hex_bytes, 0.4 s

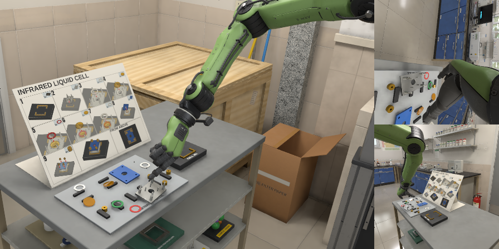R -56 547 909, -68 73 11, 5 20 -98, 64, tips 15 -7 125, 16 100 126, 6 43 74, -10 40 66. Base. Camera 658, 3 42 91, 100 -7 0

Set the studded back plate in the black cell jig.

8248108237E57D98115608008008008008008008008008008008008007F980080D
